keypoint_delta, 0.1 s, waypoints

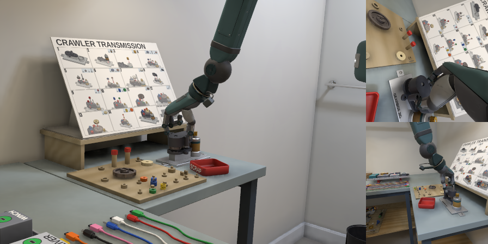R -1 255 1259, 7 96 27, -97 0 25, 28, tips 15 17 124, 15 75 126, 6 45 62. Base. Camera 336, 1 17 99, 100 -5 0

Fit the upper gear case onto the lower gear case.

R500510498486500503513500495t501516498i501484497m500500501 B501500499
